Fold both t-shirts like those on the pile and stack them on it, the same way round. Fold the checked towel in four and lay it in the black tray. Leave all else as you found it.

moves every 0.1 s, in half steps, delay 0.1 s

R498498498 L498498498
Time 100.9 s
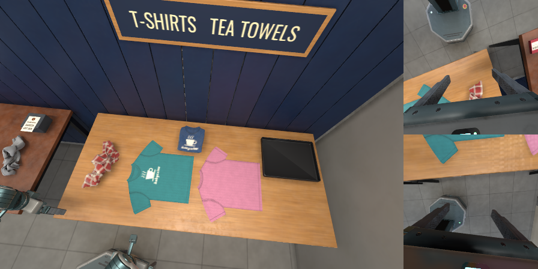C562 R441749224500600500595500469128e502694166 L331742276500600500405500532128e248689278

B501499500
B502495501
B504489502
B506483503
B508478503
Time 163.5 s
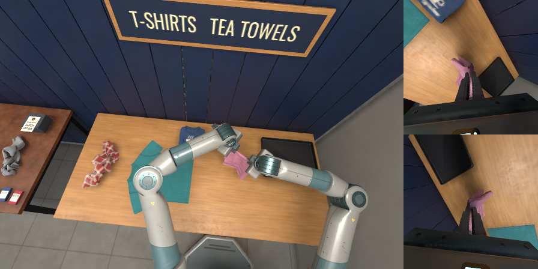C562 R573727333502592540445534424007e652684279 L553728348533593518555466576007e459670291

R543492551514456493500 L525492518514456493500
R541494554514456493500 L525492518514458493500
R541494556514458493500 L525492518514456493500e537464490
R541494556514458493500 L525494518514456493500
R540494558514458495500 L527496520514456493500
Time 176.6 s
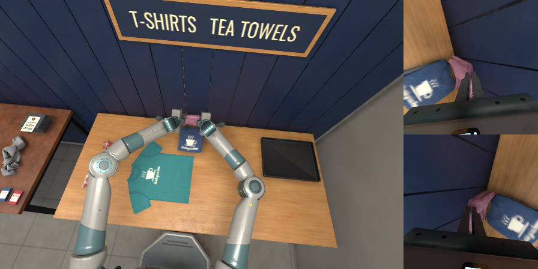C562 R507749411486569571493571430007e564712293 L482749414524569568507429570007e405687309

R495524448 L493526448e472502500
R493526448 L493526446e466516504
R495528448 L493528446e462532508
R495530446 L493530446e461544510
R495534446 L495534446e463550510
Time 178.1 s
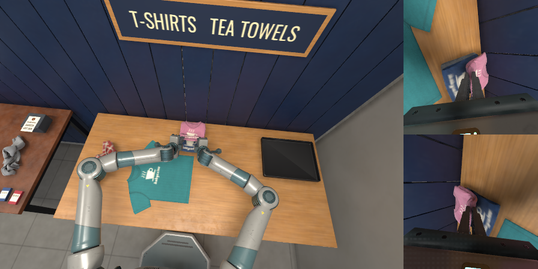C562 R504771382486569571493571430007e582725283 L480771384524570568507429570007e383710311

R498526468 L496528470e494558498
R498522472 L496522472e496548498
R499518476 L496518474e492540496
R497516476 L497514478e494538496
L497508484e498524498
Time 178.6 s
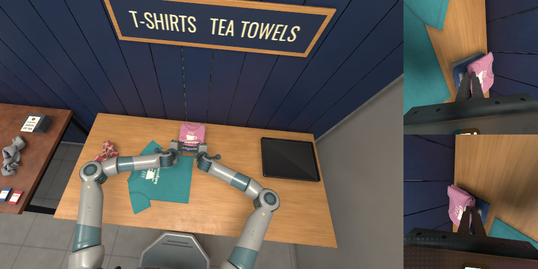C562 R504776376486569571493571430007e584728281 L479777378524570568507429570007e381721310

hold
R500500496
L500498498
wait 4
R500498500 L500498498
L500498500
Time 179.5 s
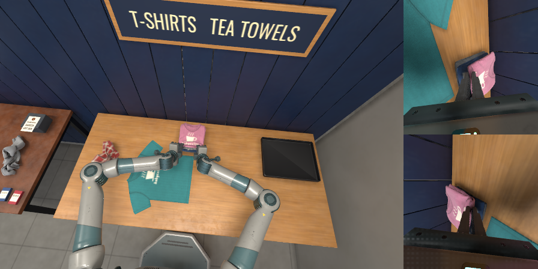C562 R503778374486569571493571430007e585729281 L479778376524570568507429570007e380724310

hold
hold
L500498498
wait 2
R497500488 L499500488
R497500480 L497502480e500522498
R497502476 L497502476e494524496
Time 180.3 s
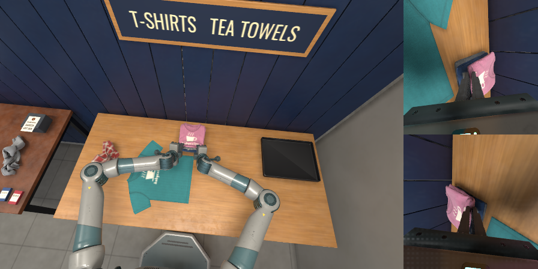C562 R503778374486569571493571430007e585729281 L479778376524570568507429570007e380725310

R499500480500500500517 L497500480500500500517e494522496
R499498486 L497498486e502522498
Le502522498
R500496494 L498496494e504526498
R498496494 L498496494e504524498
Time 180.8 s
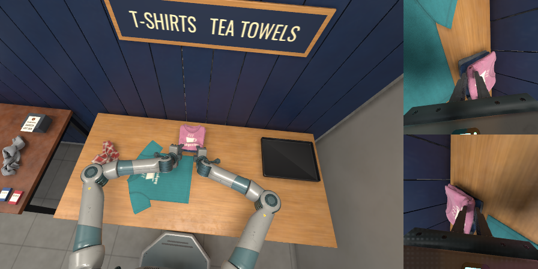C562 R503778371486569571493571430024e586730280 L479778373524570568507429570024e379729309

R497494488494500500500 L497494488494498500500e504522498
R497492482488500501500 L497494482488498501500e508516500
R496492474484500501500 L498494474484500501500e506514500
R496492468482500501500 L498492468482500501500e506512500
R496492464482500503500 L498490464482500501500
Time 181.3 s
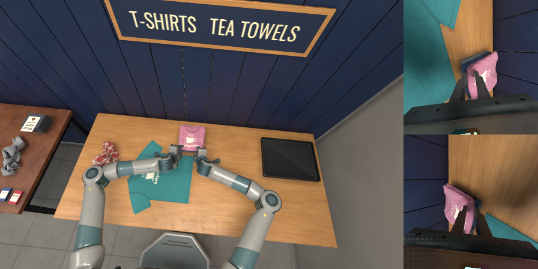C562 R503778368486573567493566426024e586727280 L478778370524574563507434575024e380732309

R496488464480500503500 L496488462480500503500
R498484464476500503500 L496484464476500503500
R496478466472500502500 L496478466472500504500
R496470466468500502500e485458513 L496470468468500502500
R494464468468500502500e485456513 L498464468468500502500
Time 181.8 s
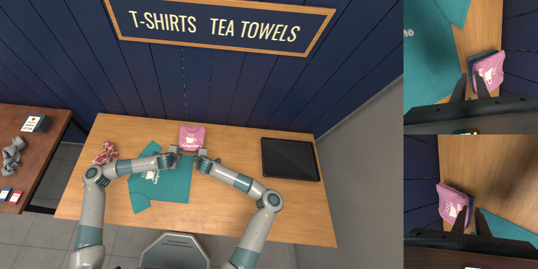C562 R502776362484581556492556417024e586723281 L478776364522582553508445583024e380730309

R497468476476500503500 L499472476476500501500
hold
R500492494494500500500
L500496498
R498498498
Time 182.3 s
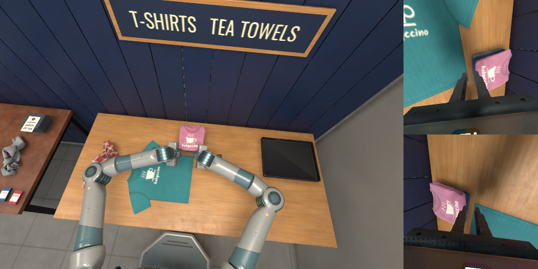C562 R502771358483589543491542410024e584717282 L478771360521589540508458590024e383726310

hold
hold
hold
hold
R498498498
L498498498
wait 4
R500490498e498494502 L500490498e500490500
R500474498e498478502 L500474498e502476500
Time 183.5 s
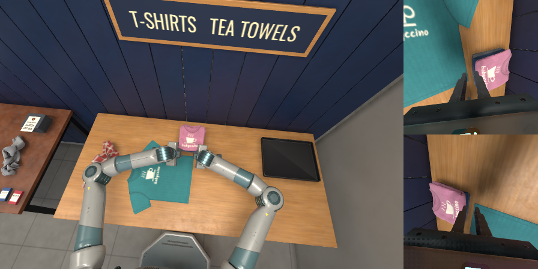C562 R502771358483589543491542410024e584717282 L477771360521589540508458590024e383725310

R500454498e498458502 L500454498e502456500
R498436496e498442502 L500436496e502442500
R498426496e496436502 L500426496e504434500
R500424498e496434502 L498424498e504434502
R500432498e496442502 L498432498e504440500
